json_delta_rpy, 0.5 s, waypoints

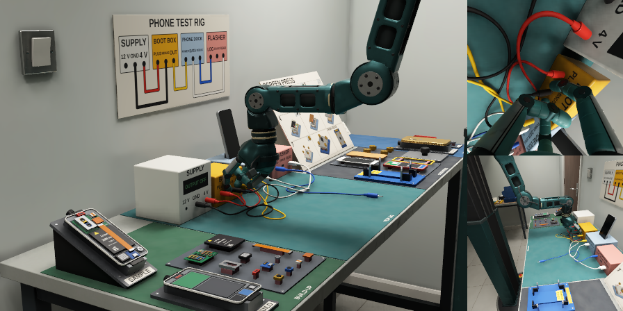R 486 64 39, 58 -3 -81, 81 -4 58, 33, tips 0 29 107, 15 9 153, -23 14 153. Base. Camera -381 1265 454, 57 -79 -22, -81 -59 -1

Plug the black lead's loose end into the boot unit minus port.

{"arm": {"position": {"x": -15.6, "y": -4.1, "z": 0.1}, "rotation": {"roll": 0.1, "pitch": -0.2, "yaw": 4.8}, "grip": 0.23, "thumb": {"thumb_x": 0.0, "thumb_y": -0.1, "thumb_z": 0.1}, "index": {"index_x": 2.1, "index_y": 1.0, "index_z": -1.5}, "middle": {"middle_x": 0.4, "middle_y": -0.1, "middle_z": -0.1}}}
